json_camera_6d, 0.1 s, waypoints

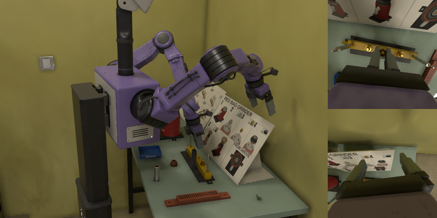R 412 -5 1362, 38 77 51, 45 33 -83, 94. L 167 170 1542, 25 88 41, 26 34 -90, 18. Base. Camera 814, 1 -93 -36
{"right": {"position": [0.412, -0.005, 1.362], "rotation": [0.810, -0.544, 0.220, 0.446, 0.328, -0.832], "gripper": 0.094}, "left": {"position": [0.167, 0.170, 1.542], "rotation": [0.931, -0.336, 0.144, 0.264, 0.344, -0.901], "gripper": 0.018}, "base": [0.000, 0.000, 0.000]}

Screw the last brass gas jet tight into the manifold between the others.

{"right": {"position": [0.412, -0.005, 1.362], "rotation": [0.810, -0.544, 0.220, 0.449, 0.332, -0.829], "gripper": 0.094}, "left": {"position": [0.164, 0.183, 1.532], "rotation": [0.952, -0.269, 0.146, 0.238, 0.350, -0.906], "gripper": 0.000}, "base": [0.000, 0.000, 0.000]}
